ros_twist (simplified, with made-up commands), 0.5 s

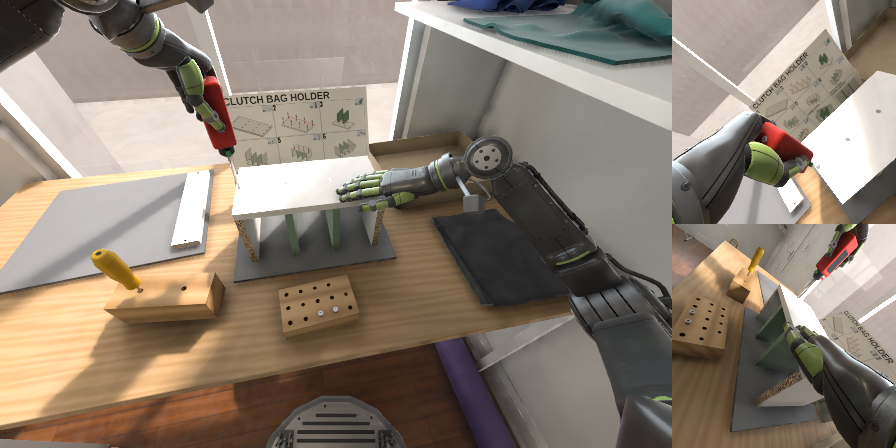R 481 -102 136, 7 23 -97, 22 95 24, 30, tips 55 104 74, 28 143 97, 5 155 100, -17 145 97, -40 123 85. L 528 217 331, 0 -3 -100, -100 4 0, 29, tips 36 -26 123, 18 -74 126, 3 -67 124, -12 -60 121, -28 -64 109. Base. Head 0 47. Camera 99 0 525, 68 0 -73, 0 -100 0

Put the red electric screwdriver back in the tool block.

right_twist: {linear: {x: 0.002, y: 0.008, z: 0.059}, angular: {x: 0.00, y: 0.00, z: 0.00}}
right_gripper: {position: 0.010}
right_thumb: {thumb_x: 0.000, thumb_y: 0.000, thumb_z: 0.000}
right_index: {index_x: -0.003, index_y: -0.001, index_z: 0.002}
right_middle: {middle_x: -0.002, middle_y: -0.001, middle_z: 0.000}
right_ring: {ring_x: -0.001, ring_y: 0.001, ring_z: -0.002}
right_little: {little_x: 0.000, little_y: 0.000, little_z: 0.000}
left_twist: {linear: {x: 0.003, y: 0.001, z: 0.020}, angular: {x: 0.00, y: 0.00, z: 0.00}}
left_gripper: {position: 0.017}
left_thumb: {thumb_x: 0.004, thumb_y: 0.004, thumb_z: 0.003}
left_index: {index_x: 0.000, index_y: 0.000, index_z: 0.000}
left_middle: {middle_x: 0.000, middle_y: 0.000, middle_z: 0.000}
left_ring: {ring_x: 0.000, ring_y: 0.002, ring_z: 0.000}
left_little: {little_x: 0.000, little_y: 0.000, little_z: 0.000}
cmd_vel: {linear: {x: 0.000, y: 0.000}, angular: {z: 0.000}}
head: {pan: 0.00, tilt: 0.00}
